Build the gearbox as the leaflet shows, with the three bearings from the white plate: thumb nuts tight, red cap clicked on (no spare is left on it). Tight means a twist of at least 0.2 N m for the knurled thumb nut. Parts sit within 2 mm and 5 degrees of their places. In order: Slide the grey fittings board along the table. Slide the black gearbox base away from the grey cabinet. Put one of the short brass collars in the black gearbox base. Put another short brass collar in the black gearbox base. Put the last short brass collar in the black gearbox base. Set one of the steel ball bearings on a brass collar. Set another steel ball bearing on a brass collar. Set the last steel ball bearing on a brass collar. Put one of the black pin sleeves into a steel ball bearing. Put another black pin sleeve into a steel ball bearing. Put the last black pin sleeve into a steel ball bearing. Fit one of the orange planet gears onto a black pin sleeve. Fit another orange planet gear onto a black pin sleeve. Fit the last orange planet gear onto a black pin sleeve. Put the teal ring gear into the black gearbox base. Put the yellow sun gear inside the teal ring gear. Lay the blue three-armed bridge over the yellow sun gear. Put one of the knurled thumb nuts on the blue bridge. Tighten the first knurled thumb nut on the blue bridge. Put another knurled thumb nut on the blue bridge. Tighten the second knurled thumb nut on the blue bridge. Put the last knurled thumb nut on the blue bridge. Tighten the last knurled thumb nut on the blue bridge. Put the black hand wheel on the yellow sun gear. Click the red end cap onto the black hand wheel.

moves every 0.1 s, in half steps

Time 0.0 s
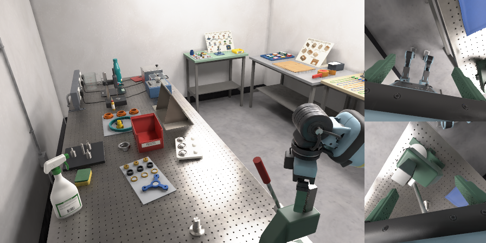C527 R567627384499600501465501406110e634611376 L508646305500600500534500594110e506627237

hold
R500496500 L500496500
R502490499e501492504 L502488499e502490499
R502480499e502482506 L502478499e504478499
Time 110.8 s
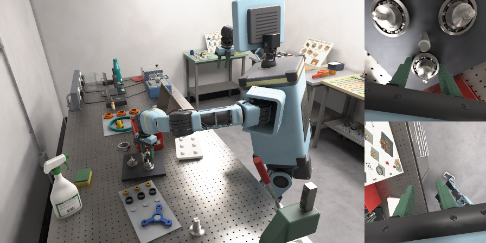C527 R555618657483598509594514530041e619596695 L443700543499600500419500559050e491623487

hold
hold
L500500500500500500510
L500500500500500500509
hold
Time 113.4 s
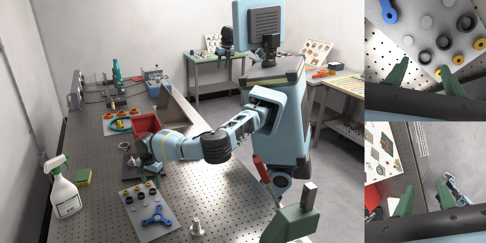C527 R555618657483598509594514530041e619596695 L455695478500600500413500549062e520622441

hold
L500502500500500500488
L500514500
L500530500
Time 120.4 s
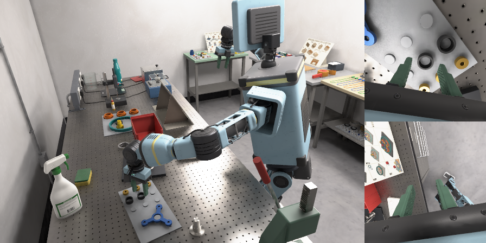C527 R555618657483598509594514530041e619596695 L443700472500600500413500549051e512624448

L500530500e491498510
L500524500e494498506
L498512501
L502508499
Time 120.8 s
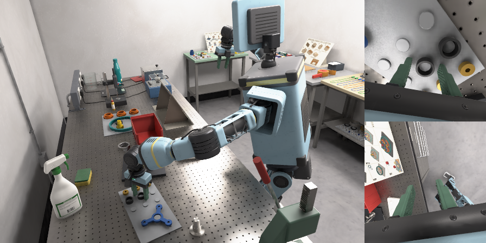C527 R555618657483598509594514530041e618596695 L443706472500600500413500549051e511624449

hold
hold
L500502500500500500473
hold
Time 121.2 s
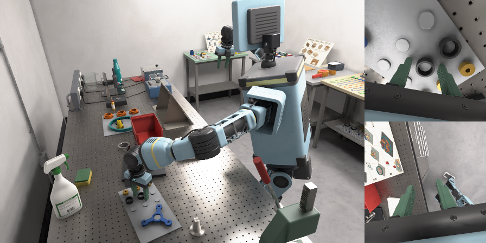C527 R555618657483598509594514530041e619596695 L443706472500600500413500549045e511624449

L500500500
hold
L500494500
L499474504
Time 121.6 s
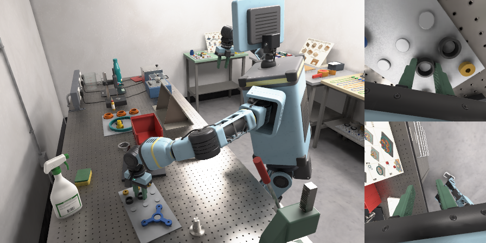C527 R555618657483598509594514530041e619596695 L442705472500600500413500549033e511624449

L500454513
L505448543
L506452572
L507458591
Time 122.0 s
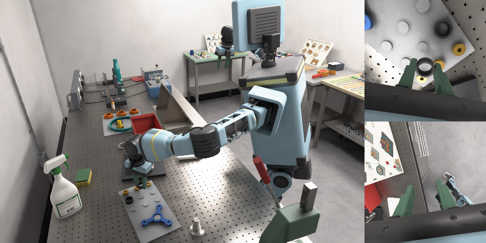C527 R555618656483598509594514530041e619596695 L443695481500600500413499549033e511621449

L507464597
L509466597
L508466595e472480540
L508476595
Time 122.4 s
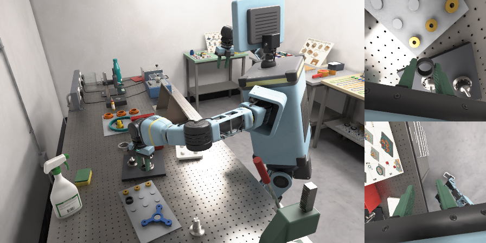C527 R555618657483598509594514530041e619596695 L445687502500600500413500549033e505618456

L507490593
L508502576
L504502554
L502502525
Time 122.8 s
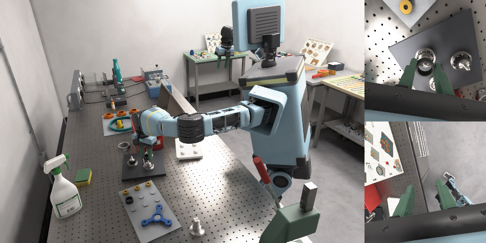C527 R555618657483598509594514530041e619596695 L446686519500600500413500549033e500617465

hold
L500500500
hold
L500504500
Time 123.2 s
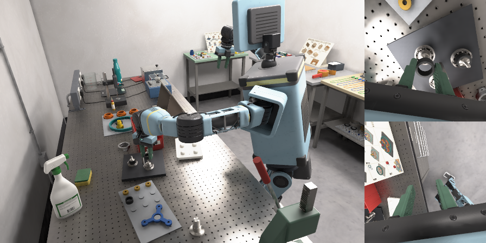C527 R555618657483598509594514530041e619596695 L446686520500600500413500549033e499617466

L500516500
L500528500
L500532500
L500528500
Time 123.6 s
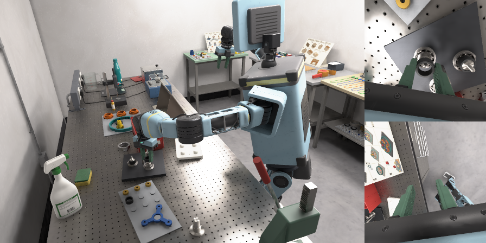C527 R555618657483598509594514530041e619596695 L446691520500600500413500549033e499619466

L500524500
L500524500
L500524500
L500526500
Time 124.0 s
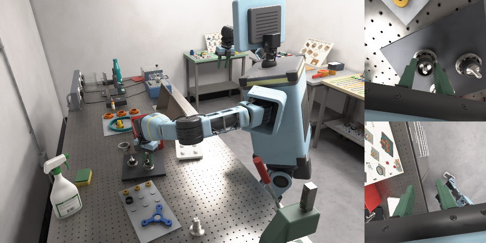C527 R555618657483598509594514530041e619596695 L446696520500600500413500549033e499621467

L500516500
hold
L500500500
hold
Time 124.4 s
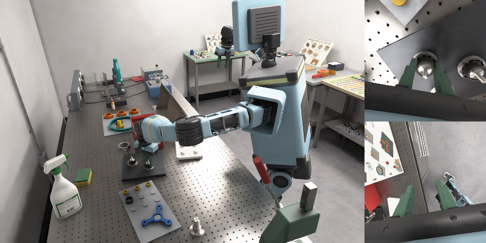C527 R555618657483598509594514530041e619596695 L446698520500600500413500549033e498621467

L500500500499500498510
L500500500499500498509
hold
hold
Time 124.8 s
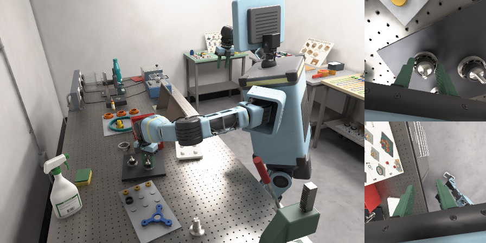C527 R555618657483598509594514530041e619596695 L446698520501600500413501549042e498621468

L500496500
L500474500e502484495
L499450496e507476489
L494438477e512478481
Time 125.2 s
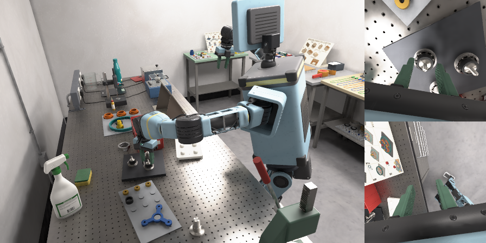C527 R555618657483598509594514530041e619596695 L446691519500600500413500549042e499619467

L488444453500500500521
L480476426
L474508407
L471520400
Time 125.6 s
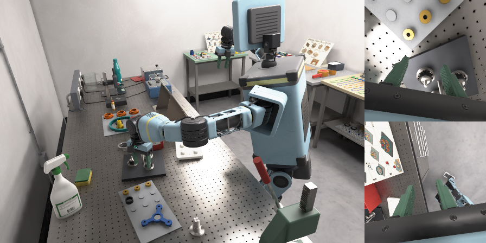C527 R555618657483598509594514530041e619596695 L441687502501600500413500549063e503618460

L472520402
L472520402
L472520402
L472520404
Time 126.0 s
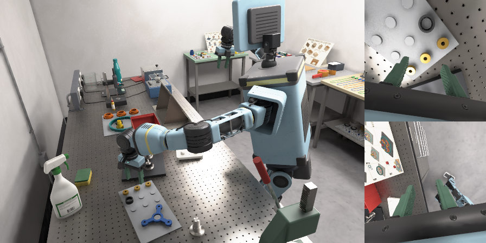C527 R555618657483598509594514530041e619596695 L435692480501600500413500549063e506621455

L474520407e503504497
L480516426
L486510448
L491504474
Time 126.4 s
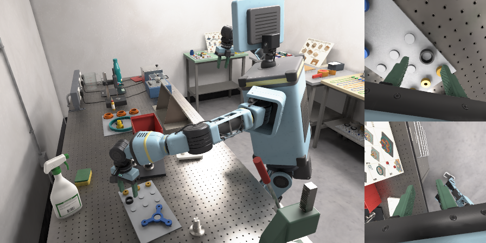C527 R555618657483598509594514530041e619596695 L431695466500600500413500549063e506622455

hold
hold
hold
L499516503501498502488
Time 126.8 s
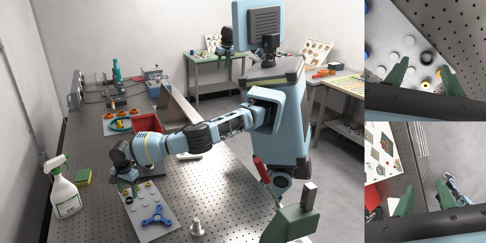C527 R555618657483598509594514530041e619596695 L431695466500600500413500549063e505623456

L495532504
L495538504500500500500
L496536501
L500530500
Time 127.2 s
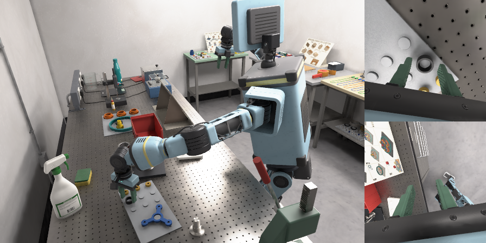C527 R555618657483598509594514530041e619596695 L430703466500600500412500548051e504625458

L500522500
L500512500
L500506500
hold
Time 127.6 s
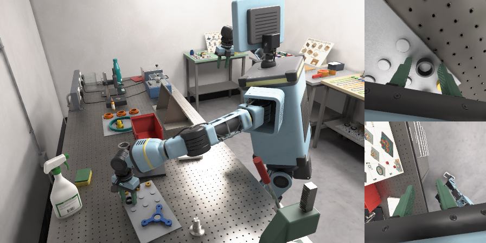C527 R555618657483598509594514530041e619596695 L430705466500600500412500548051e504627459

hold
L500500500500500500473
hold
hold
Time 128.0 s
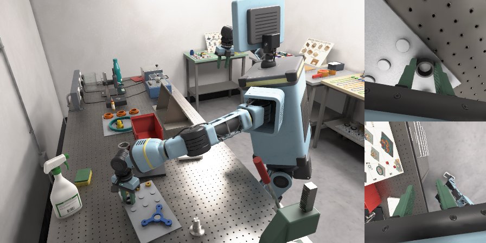C527 R555618657483598509594514530041e619596695 L430705466500600500412500548033e504627459

hold
L501496502
L501476504
L502454512
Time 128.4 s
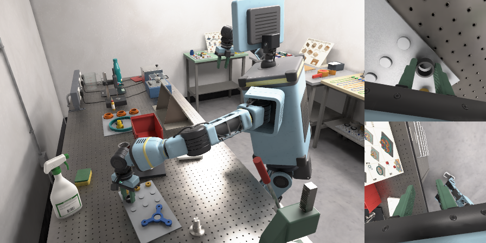C527 R555618657483598509594514530041e618596695 L430702467499600500412499548033e504626458

L506446542
L513450572
L515458590
L516464594e490480514
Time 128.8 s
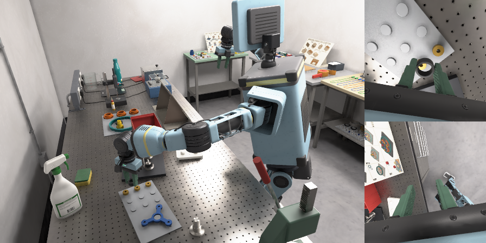C527 R555618657483598509594514530041e619596695 L433692483499600500412499548033e505622457

L517466596e485476522
L517466596
L517468596
L514466595
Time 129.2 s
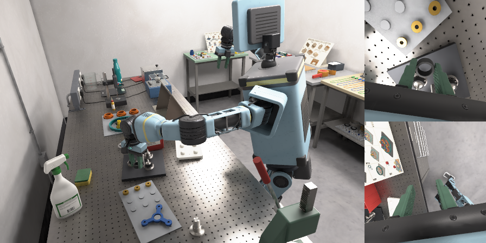C527 R555618657483598509594514530041e619596695 L437684504499600500412500548033e501617462

L516466594
L517468596
L518478598
L516494598
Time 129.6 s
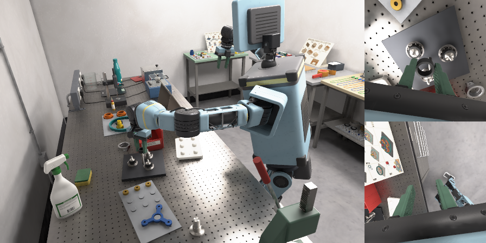C527 R555618657483598509594514530041e619596695 L440679525500600500412500548033e497614471

L516518594e476498559
L515536584e478504559
L509538562
L506530540
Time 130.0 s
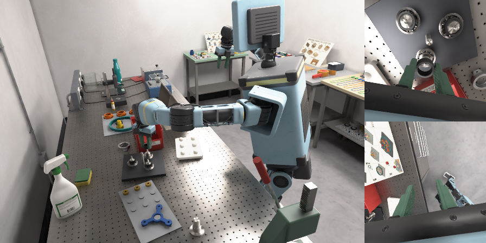C527 R555618657483598509594514530041e619596695 L443685541500600500412500548033e492615483

L503514520
hold
L500500500
hold
L500502500
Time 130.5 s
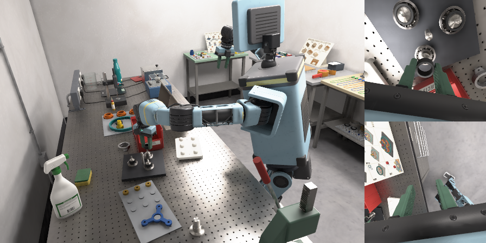C527 R555618657483598509594514530041e619596695 L443687543500600500412500548033e492616485

L499514498
L497528499
L497530499
L499526498
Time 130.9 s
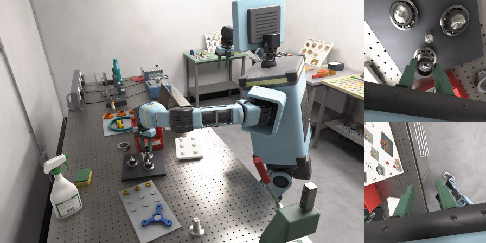C527 R555618657483598509594514530041e619596695 L443691543500600500412500548033e492618486

L499524498
L500524500
L501522502
L500522500
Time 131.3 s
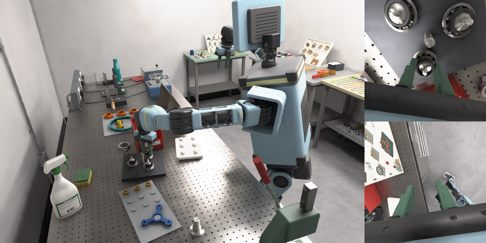C527 R555618657483598509594514530041e619596695 L443696543500600500412500548033e491621486

L500512500
L500504500
hold
hold
L500500500500500500510
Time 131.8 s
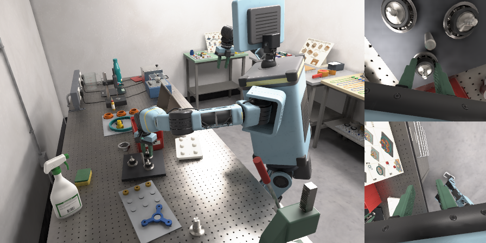C527 R555618657483598509594514530041e619596695 L443698543500600500412500548033e491621487

L500500500500500500509
hold
L500500500
L501484497
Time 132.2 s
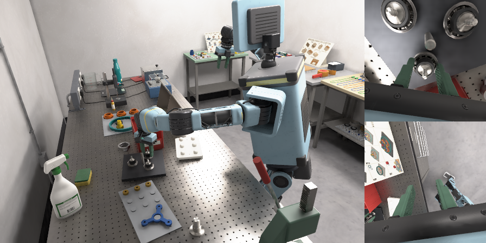C527 R555618657483598509594514530041e619596695 L443698543500600500412500548042e491621487

L502458495
L512434481
L527424456
L538428434500500500540
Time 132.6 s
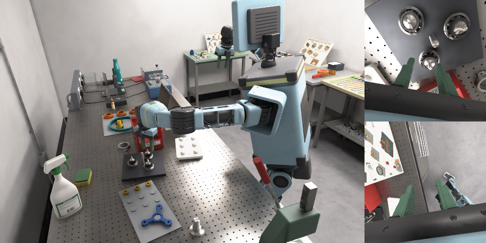C527 R555618657483598509594514530041e619596695 L446686538499600500412499548042e494616479

L545438423e538474415
L549446417e544480414
L550450414
L552450412
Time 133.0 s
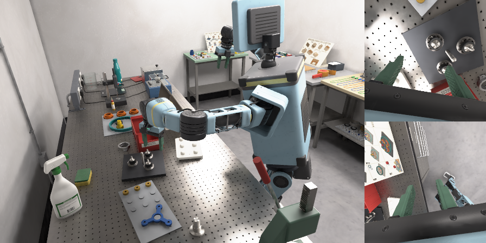C527 R555618657483598509594514530041e619596695 L456673520499600501412499548082e504612459

L552448414
L550448414
L549446417
L551446416
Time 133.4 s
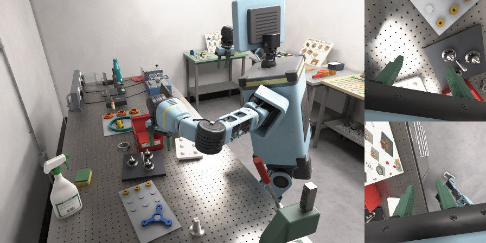C527 R555618657483598509594514530041e619596695 L467661502499600501412499548082e517615443

L550446414
L550446414
L551446416
L541456430
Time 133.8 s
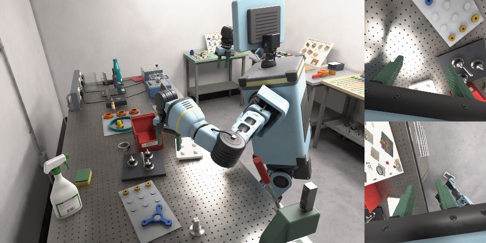C527 R555618657483598509594514530041e619596695 L478649484499600501412499548082e531622433

L527472456
L515484476
L510488480e513496493
Re506494500 L510488480e516488492
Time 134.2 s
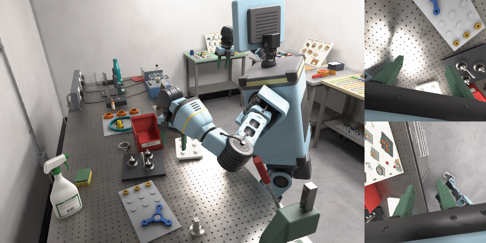C527 R555618657483598509594514530041e619595695 L483645477500600501412499548082e535624431

Re504496501 L512488481e520484491
Re492510503 L514492480e521488493
L512484481e519488493
L514482478e521484493
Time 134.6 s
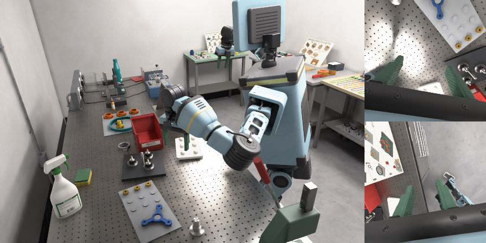C527 R555618657483598509594514530041e618596695 L486642472500600500412500548082e540621429

L524472460e540476486
L537460438e561464481
L538460440e564466482
L529468451e549470489
